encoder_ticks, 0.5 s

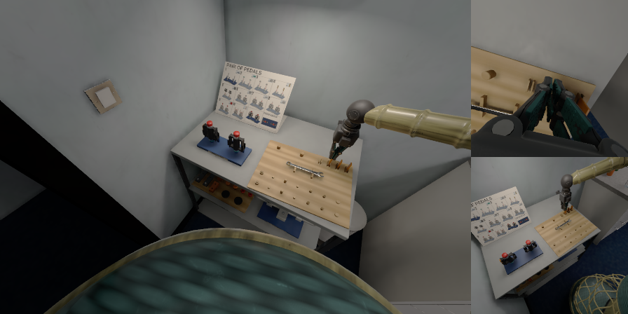R joints 103 50 63 100 96 72 -123, 761 -294 69, -1 -1 -100, -18 -98 1, 4. Torso joints 659. Camera 125 18 683, 62 16 -76, 25 -97 0
3216,2617,2762,3181,3135,2870,651,4,659

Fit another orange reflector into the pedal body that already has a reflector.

3261,2609,2789,3193,3172,2924,665,0,659
